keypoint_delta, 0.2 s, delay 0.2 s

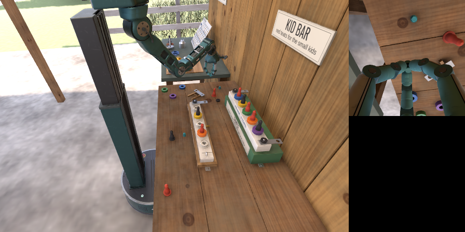R 236 626 1229, 1 100 0, -61 1 -79, 6, tips 0 -9 152, 12 7 152, -10 6 152. Base. Camera 747, -3 64 77, 100 5 0

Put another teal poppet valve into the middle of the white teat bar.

R478455417496501492500501506t500509495i487493493m512493493 B500500500
